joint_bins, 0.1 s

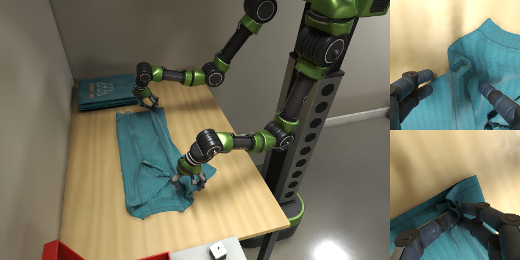R joints 2 28 78 -15 -88 -166, 610 -273 860, -37 -4 -93, -87 37 33, 0, tips 0 -4 143, 12 15 143, -12 9 148. L joints 11 7 106 12 -75 162, 559 293 858, 0 0 -100, 99 -13 0, 61, tips 0 41 145, 12 -37 147, -12 -38 147. Torso joints 609. Base. Camera 738 953 1716, -22 -74 -64, -96 28 1

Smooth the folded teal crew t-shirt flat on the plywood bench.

128 128 128 128 128 128 0 128 128 128 128 128 128 128 128 128 128 128 129 128 127 128 129 128 128 128 128 129 128 128 128 128 128 128 128 128
